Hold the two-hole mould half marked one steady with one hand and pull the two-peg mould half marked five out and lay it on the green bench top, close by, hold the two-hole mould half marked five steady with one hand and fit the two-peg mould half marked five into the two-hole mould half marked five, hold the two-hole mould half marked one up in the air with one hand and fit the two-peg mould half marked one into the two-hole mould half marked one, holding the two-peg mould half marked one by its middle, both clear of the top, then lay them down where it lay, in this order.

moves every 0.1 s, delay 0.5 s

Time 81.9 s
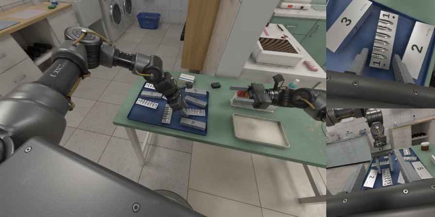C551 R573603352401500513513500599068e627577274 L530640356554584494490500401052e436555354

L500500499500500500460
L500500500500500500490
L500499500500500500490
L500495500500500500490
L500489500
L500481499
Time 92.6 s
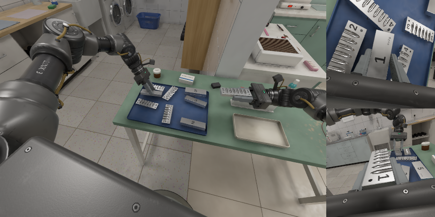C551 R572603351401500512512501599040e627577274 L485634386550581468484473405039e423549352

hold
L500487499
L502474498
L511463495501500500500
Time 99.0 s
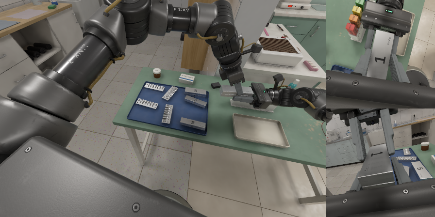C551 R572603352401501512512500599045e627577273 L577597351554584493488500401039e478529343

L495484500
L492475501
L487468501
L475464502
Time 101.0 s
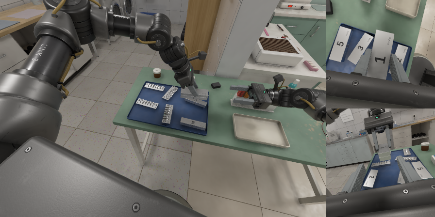C551 R573603351401500513513500599068e628577273 L537609358554584492486500401039e440535352

L500514499500501500500
R500499499 L500507499
L500504499500500500513
hold
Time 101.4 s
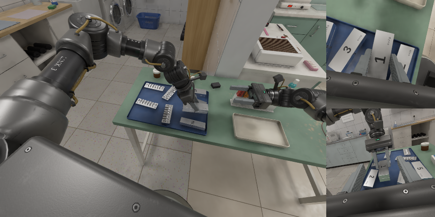C551 R573603351401500513513500599068e627577273 L541628353554584492486500401039e445547354

hold
hold
L500500500
hold
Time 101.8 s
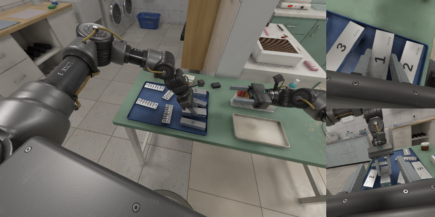C551 R573603351401500513513500599068e627577273 L541636353554584492485500401039e446552354

hold
L500492500
L500484500e498487500
L500473500e499478499
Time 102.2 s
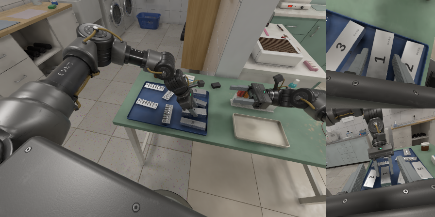C551 R573603351401500513513500599068e627577273 L541636353554584492485500401052e446553354

L500465499
L500457500
L500454500
L500458500
L499467499
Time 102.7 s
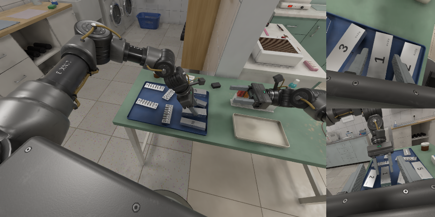C551 R573603351401500513513500599068e627577273 L541632353554584492486500401052e446551354

L500481499
L500493500
hold
hold
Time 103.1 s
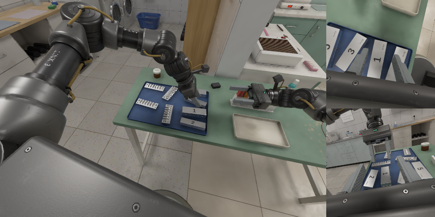C551 R573603351401500513513500599068e627577274 L541615353554584492486500401052e444540353

hold
hold
hold
hold
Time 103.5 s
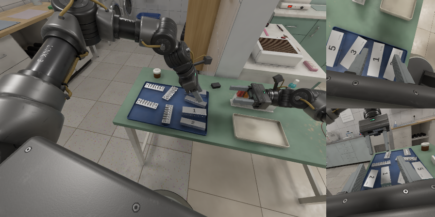C551 R573603352401500513513500599068e627577274 L541608353554584492486500401052e443534352

hold
hold
hold
hold
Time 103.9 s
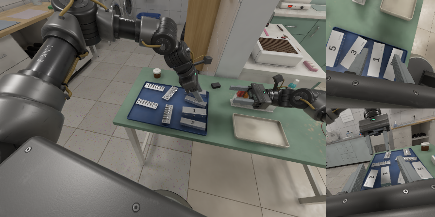C551 R573603352401500513513500599068e627577274 L541608353554584492485500401052e443534352

hold
hold
hold
hold
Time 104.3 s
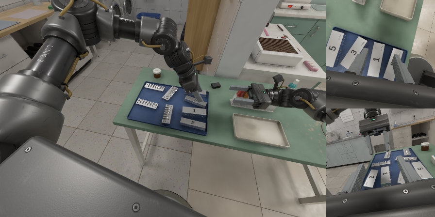C551 R573603351401500513513500599068e627577274 L541609353554584492485500401052e443534352

done
